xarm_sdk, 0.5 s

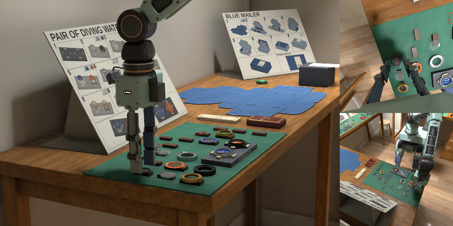R 593 211 35, -1 -1 -100, -9 -100 1, 43. Base. Camera 89 1231 399, 39 -89 -23, -92 -39 -2
arm.set_servo_cartesian([593.0, 210.6, 34.7, 179.5, 0.4, -5.1])
arm.set_gripper_position(263)
base.move(0.0, 0.0, 0.0)

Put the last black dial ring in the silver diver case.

arm.set_servo_cartesian([592.8, 211.1, 27.0, 179.5, 0.3, -5.0])
